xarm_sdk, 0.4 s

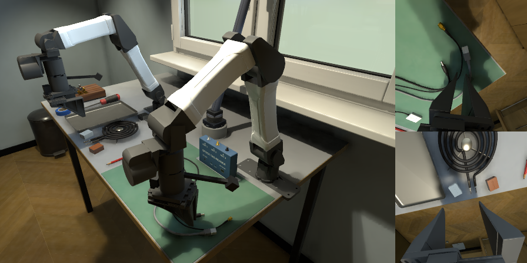R 401 -292 117, 1 2 -100, 3 100 3, 75. L 359 306 31, 0 1 -100, 84 54 1, 16. Camera 623 645 513, -56 -67 -49, -77 64 -1
right.set_servo_cartesian([400.7, -292.2, 117.3, 178.6, 0.6, 178.6])
right.set_gripper_position(850)
left.set_servo_cartesian([359.1, 305.7, 31.5, 179.4, -0.6, 123.0])
left.set_gripper_position(184)

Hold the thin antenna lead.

left.set_servo_cartesian([361.0, 305.5, 28.8, 179.2, -0.5, 123.0])
